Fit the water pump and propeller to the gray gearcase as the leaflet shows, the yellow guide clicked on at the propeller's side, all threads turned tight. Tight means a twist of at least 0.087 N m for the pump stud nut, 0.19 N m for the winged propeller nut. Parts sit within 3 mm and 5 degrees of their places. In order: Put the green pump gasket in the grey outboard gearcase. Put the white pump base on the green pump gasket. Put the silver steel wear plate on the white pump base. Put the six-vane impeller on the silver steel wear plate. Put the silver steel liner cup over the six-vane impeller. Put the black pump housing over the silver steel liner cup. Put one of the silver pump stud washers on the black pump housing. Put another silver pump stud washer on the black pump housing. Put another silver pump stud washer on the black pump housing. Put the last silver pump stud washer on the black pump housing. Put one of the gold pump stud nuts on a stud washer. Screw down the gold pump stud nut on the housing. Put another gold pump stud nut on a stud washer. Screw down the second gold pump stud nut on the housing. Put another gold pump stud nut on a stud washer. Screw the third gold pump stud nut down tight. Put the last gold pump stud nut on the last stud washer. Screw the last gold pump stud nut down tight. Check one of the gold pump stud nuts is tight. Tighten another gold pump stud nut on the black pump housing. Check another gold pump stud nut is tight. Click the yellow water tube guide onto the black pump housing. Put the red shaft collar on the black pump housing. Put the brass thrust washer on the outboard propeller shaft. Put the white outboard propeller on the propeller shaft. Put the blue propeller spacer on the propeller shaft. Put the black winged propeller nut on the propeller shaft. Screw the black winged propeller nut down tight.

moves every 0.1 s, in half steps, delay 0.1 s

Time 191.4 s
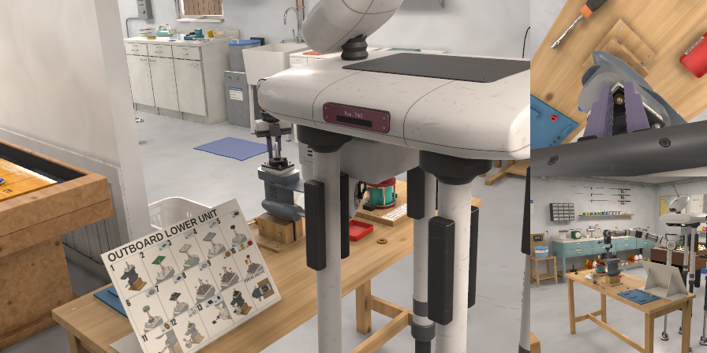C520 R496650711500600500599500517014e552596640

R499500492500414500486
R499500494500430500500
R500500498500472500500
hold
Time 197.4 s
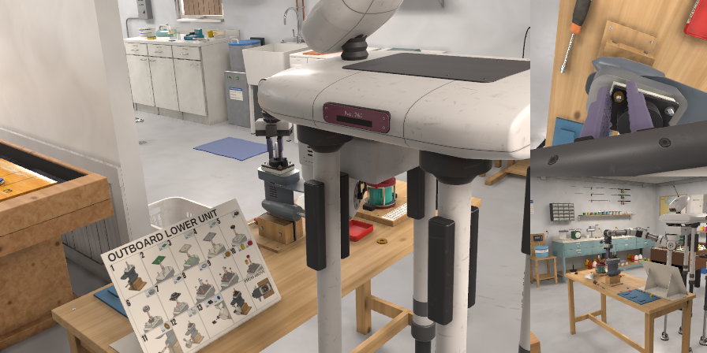C520 R497650710500600500597500476014e553595639

R500500498
R500500500500492500500
R498500500500454500500
R496500499500420500500
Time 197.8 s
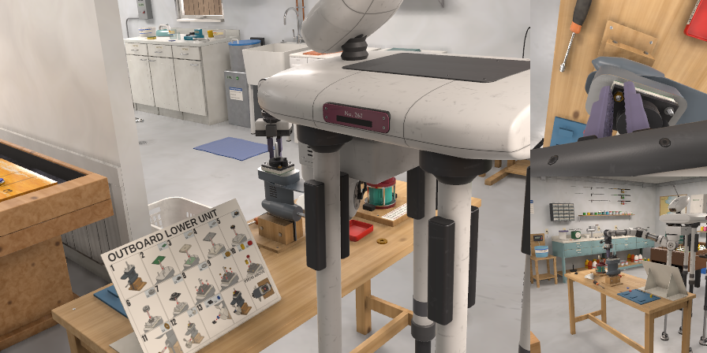C520 R496650710500600500598500481014e553595639

R496500499500434500500
R498502500500472500500
R500502500
R500500500500500500500
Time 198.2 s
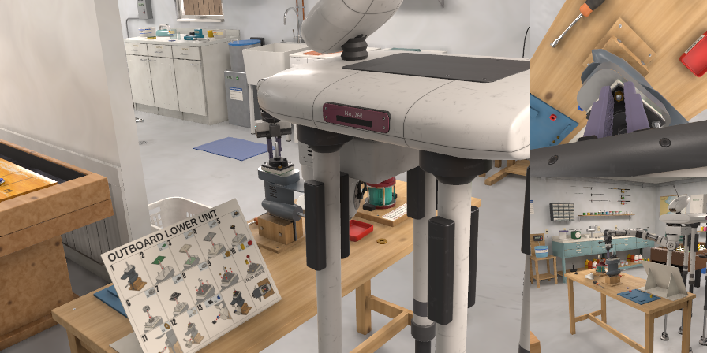C520 R496650710500600500599500517014e553596639

hold
R500500500500500500508
hold
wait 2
R499500504
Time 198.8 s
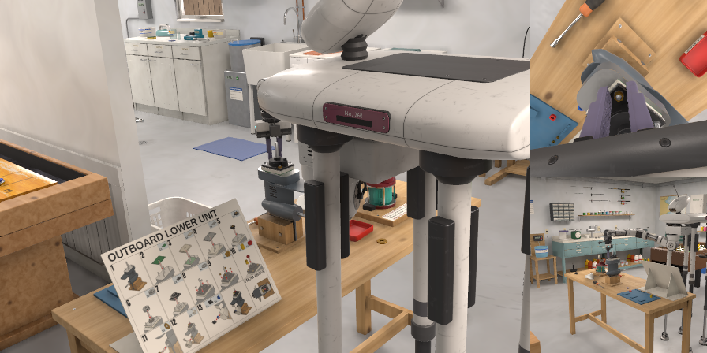C520 R496650710500600500598500517022e553596639

R490500513
R481500520
R486500502
R498500482
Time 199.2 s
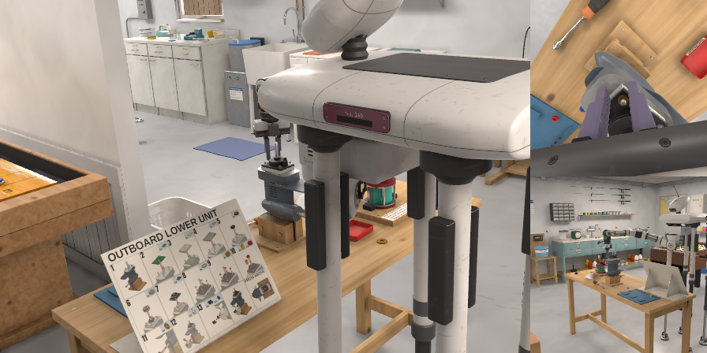C520 R494650712500600500599500517022e550597640

R516498488
R520498505
R504500519
R482502514
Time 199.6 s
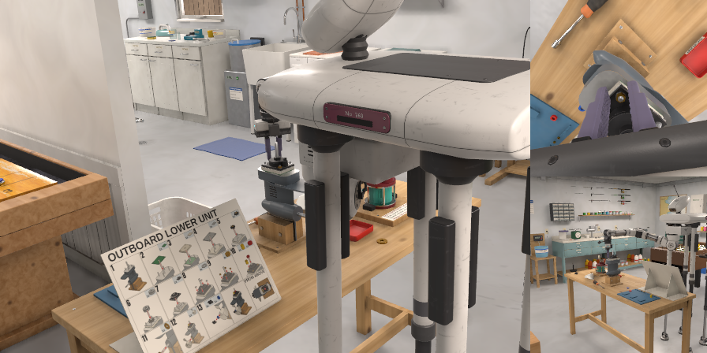C520 R496649711500600500599500517022e552596640

R481502493
R497500477
R516498488
R520498505
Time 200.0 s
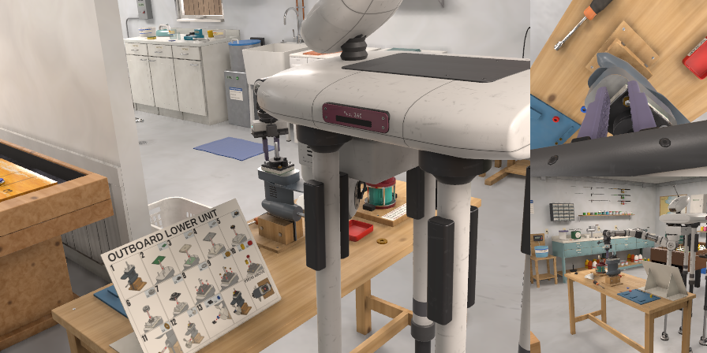C520 R494650711501600500599499517023e551596640

R504500517
R482502514
R481500493
R497500477500500500492
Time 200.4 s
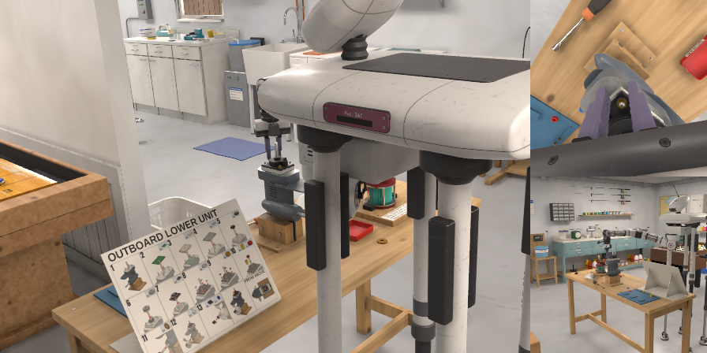C520 R494650712500600500598500517022e549597640

R512498485
R512500498
R509500507
hold
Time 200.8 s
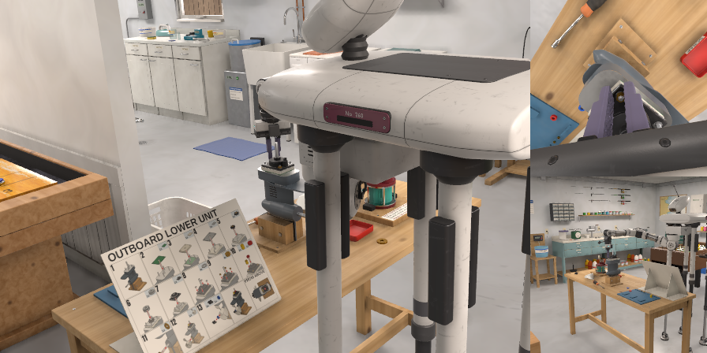C520 R495650710500600500598500517014e552596640

hold
hold
hold
hold
R501500496500454500500
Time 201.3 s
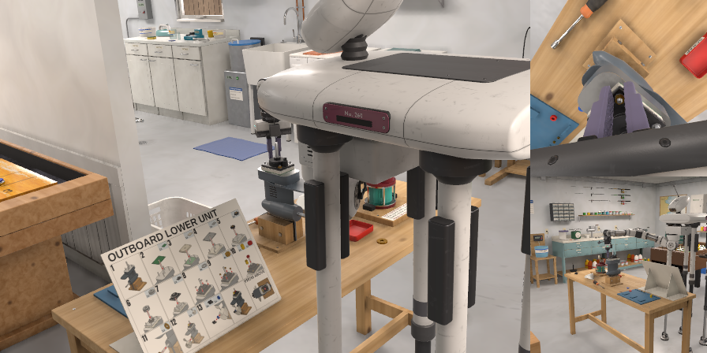C520 R496650711500600500598500517014e552596640

R499500492500416500486
R499500492500430500500
hold
hold
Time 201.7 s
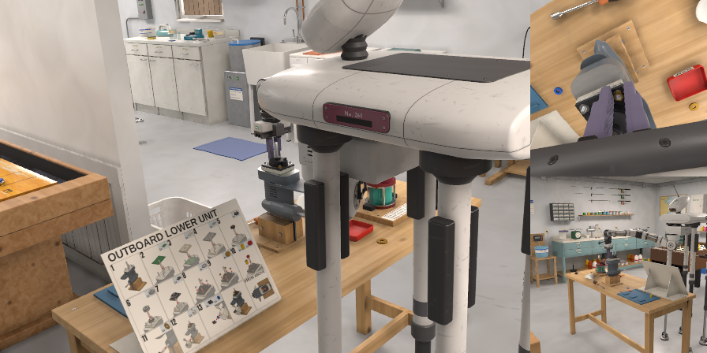C520 R496650709500600500583500555014e553597640

hold
hold
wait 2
R502500502500532500500
R504500503500558500500
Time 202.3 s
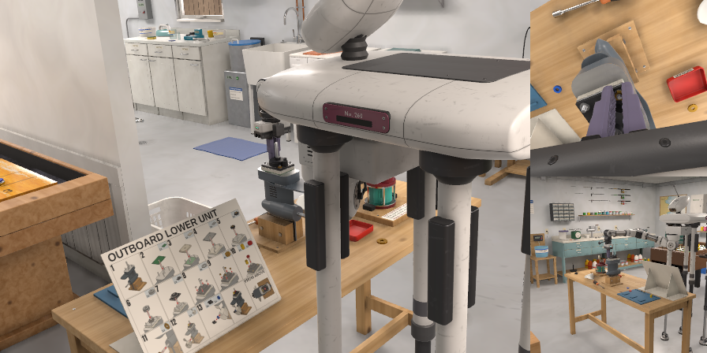C520 R495650709500600500584500555010e553597640

R504500503500548500500
hold
hold
hold
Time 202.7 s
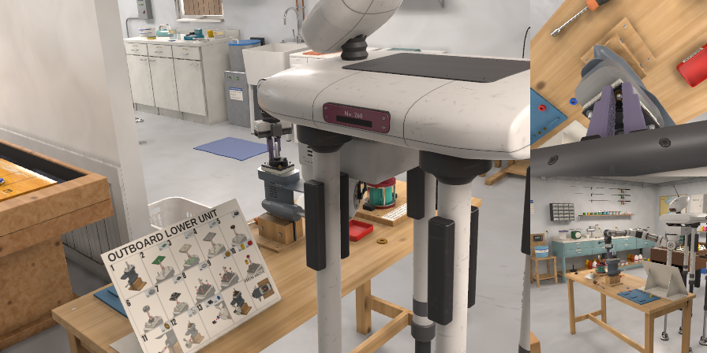C520 R496650709500600499595501531010e553597639

R502500502500522498500
R504500503500538498500
R504500503500530498500
hold
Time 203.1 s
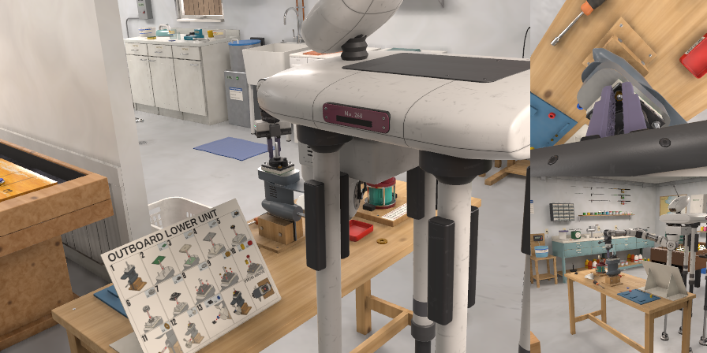C520 R496650710500600499599500516010e553596639

R502500500500504500500
hold
hold
R502500500500500500510
R502500500500500500504
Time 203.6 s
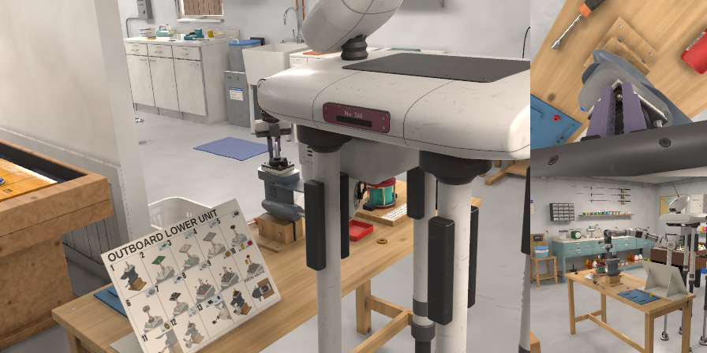C520 R496650710500600499599500514010e553596639

hold
hold
hold
hold
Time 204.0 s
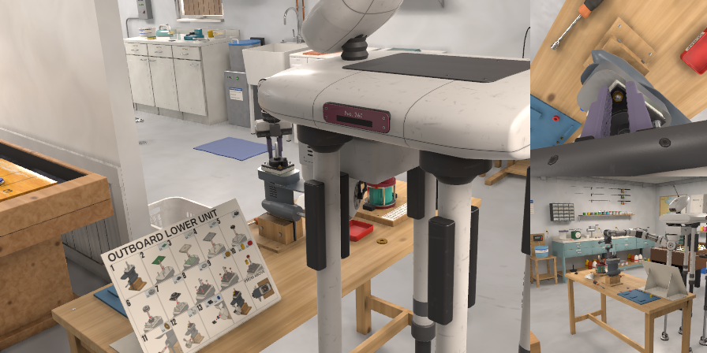C520 R496650710500600499599500514014e553596639

hold
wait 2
R500478500
R500452500500500500505
R500432500502494500500
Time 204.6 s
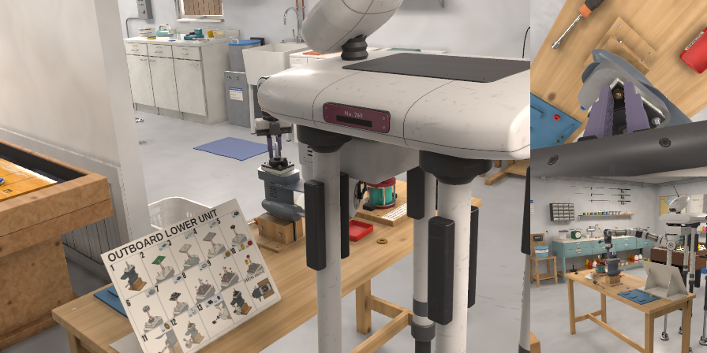C520 R496647710500600499599500514014e553596639

R496426497502488500500
R482426483500474500500
R462436465500460500500
R439488445500444500500
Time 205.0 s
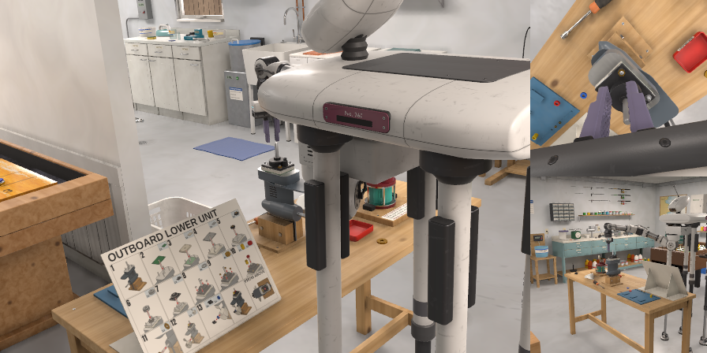C520 R494632708500600500596500527019e550589638

R426542432500438500500
R421578429500442500500
R423584429500450500500
R423588429500454500500
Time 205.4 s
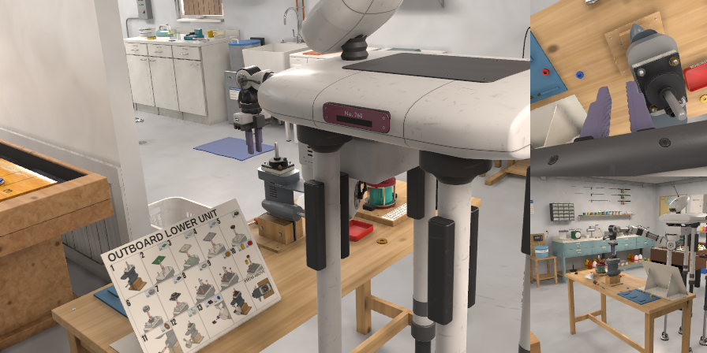C520 R479641694500600500578500563019e551590638

R423590429500456500500
R425590430498458500500
R427590430498460502500
R427588428500458502500
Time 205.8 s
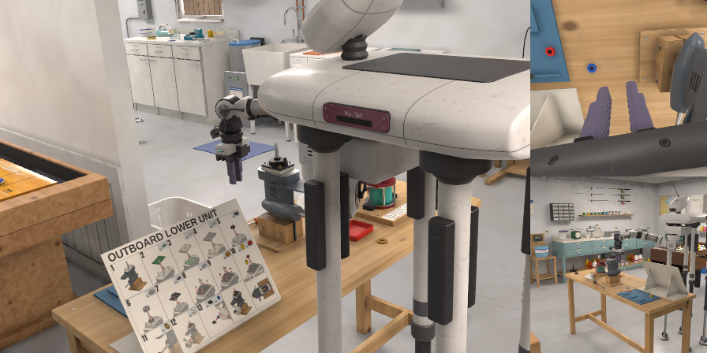C520 R462662677500600500552500586019e546600642

R427588426500456500500
R430586422500452500500
R432586418500452502500
R437582415500458502500
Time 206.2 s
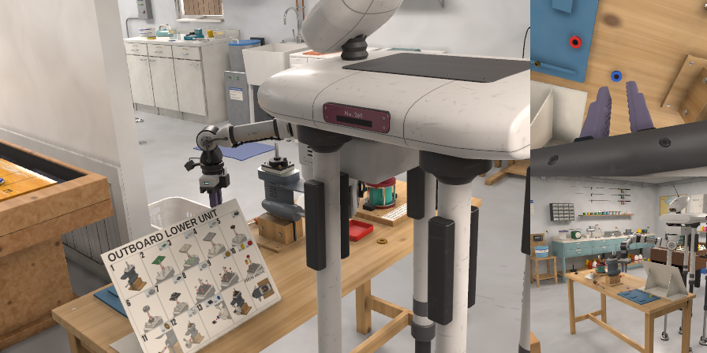C520 R449677663500600500525500597019e539606644

R439578409500464500500
R445574400500464500500
R451568395500462500500
R459564398500460500500
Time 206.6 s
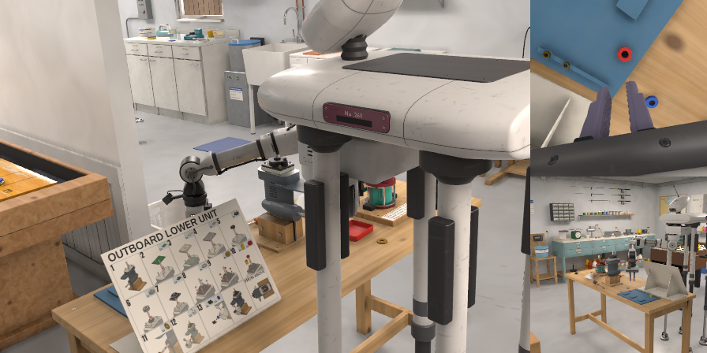C520 R437694644500600500497500600019e528614646

R466562407500462502500
R477556432500474502500
R487544460
R494524485
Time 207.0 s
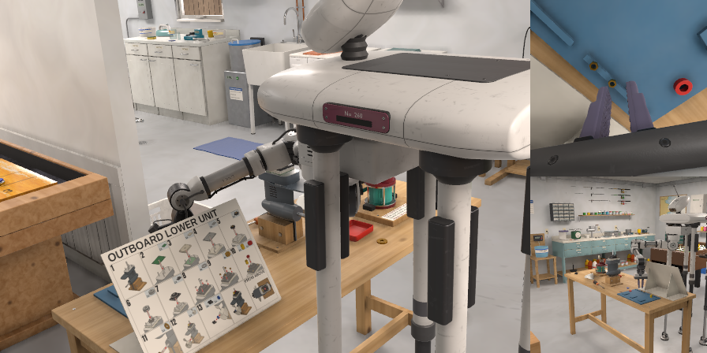C520 R431706627500600500475500597019e518621645

R499510496
hold
hold
R500508498
R499518496500502500500
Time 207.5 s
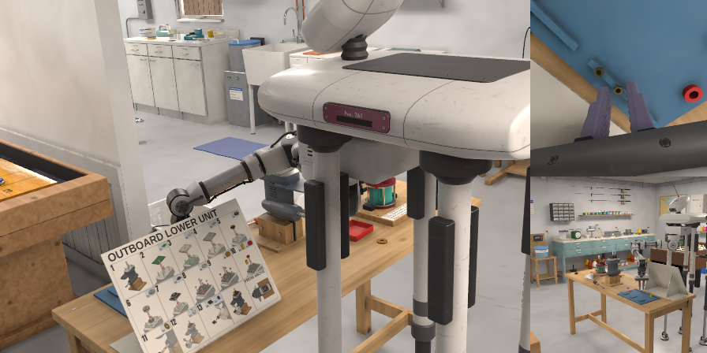C520 R431708626500600500475500597019e516623645

R499520496
R500516500
hold
hold
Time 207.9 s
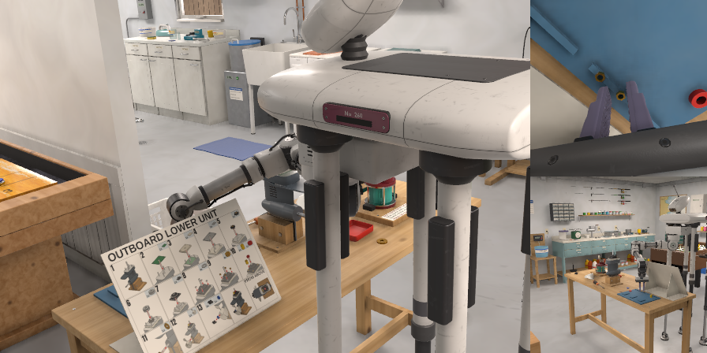C520 R431711625500600500476500597019e515624645

R500500500
R500500500500500500495
hold
hold
R500500500500500500495
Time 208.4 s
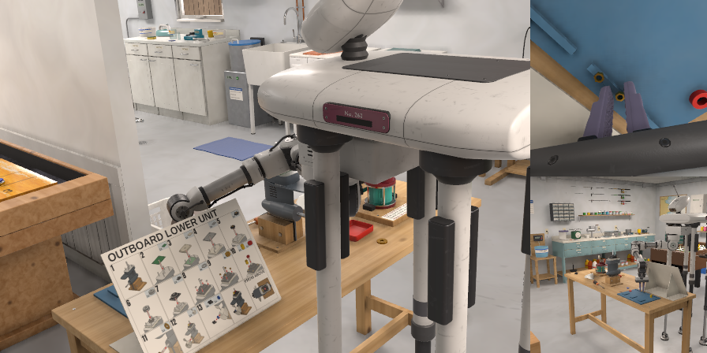C520 R431712625500600500476500597014e515625645

hold
R500500500500500500497
hold
hold
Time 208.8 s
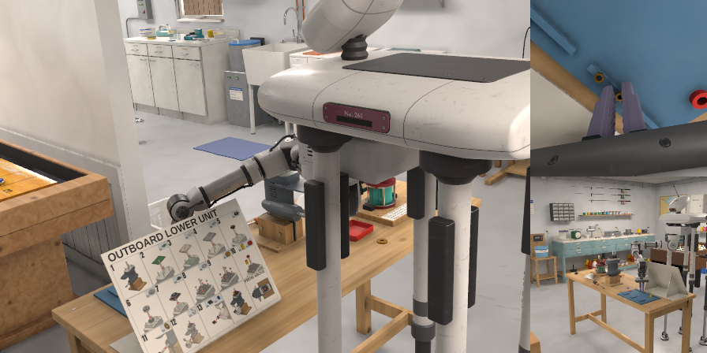C520 R431712625500600500476500597009e515625645

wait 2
R505474507
R514444518
R534424545500496500500
R552422567500490500500
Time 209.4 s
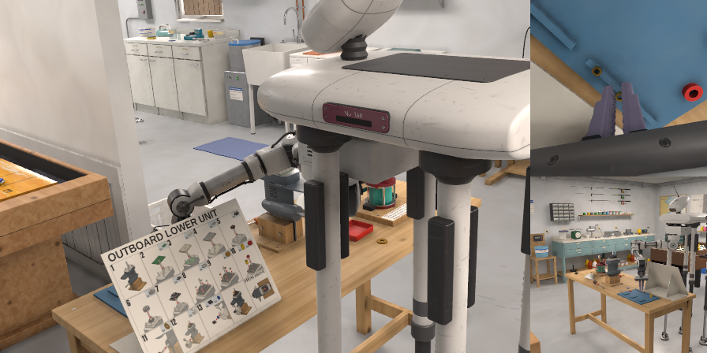C520 R432707627500600500476500597009e518621645

R562422583500488500500
R563424585500488500500
R565424585500488498500
R565426585500490498500
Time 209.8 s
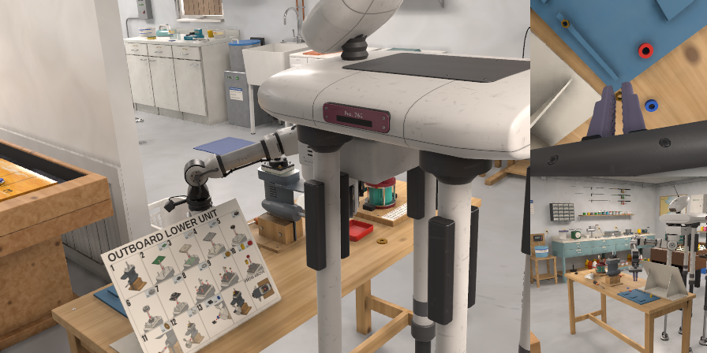C520 R443690643499600500469500595009e533612646

R565426585500490500500
R565426585500490500500
R565426585500488500500
R565426585500488498500
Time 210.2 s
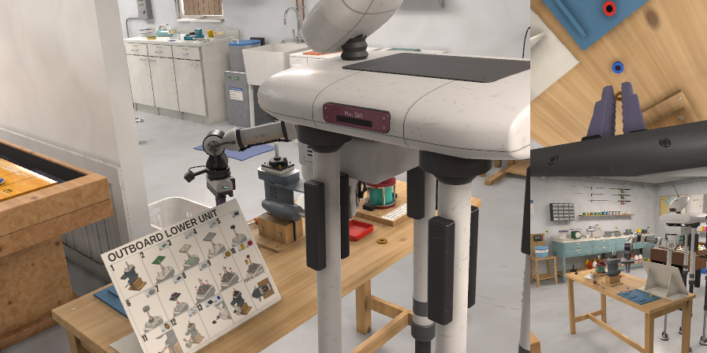C520 R457675660499600500462500592009e546605643

R567426586500490498500
R567426586500490498500
R565426585500490500500
R563428585500488500500
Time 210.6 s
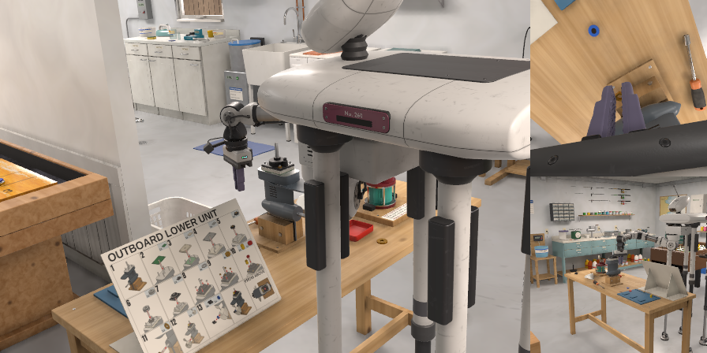C520 R470659678500600500454500589009e553600640

R562432581500488498500
R557442574500490498500
R543468556502492500500
R529492538
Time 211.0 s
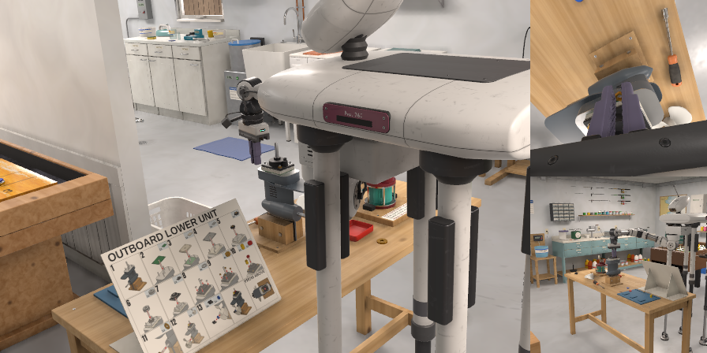C520 R483645695500600499448501585009e554596639

R515504520
R505504507500500498500
R498502500
hold
